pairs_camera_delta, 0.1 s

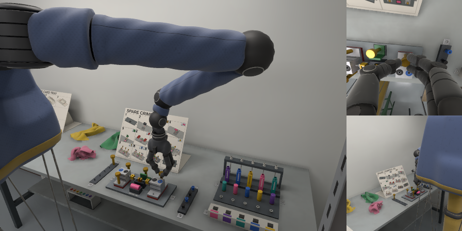R -60 261 1061, 2 92 38, 92 14 -37, 11, tips 0 -17 175, 15 16 177, -15 17 177. Base. Camera 1543, -3 -92 -38

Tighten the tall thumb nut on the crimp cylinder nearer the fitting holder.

position x=+1 y=-1 z=+2 rotation rx=+0.6 ry=+23.4 rz=+9.7 grip=-11 thumb thumb_x=+0 thumb_y=+17 thumb_z=-7 index index_x=+0 index_y=-13 index_z=-5 middle middle_x=+0 middle_y=-15 middle_z=-6 | base forward=+0 left=+0 turn_left=+0.0
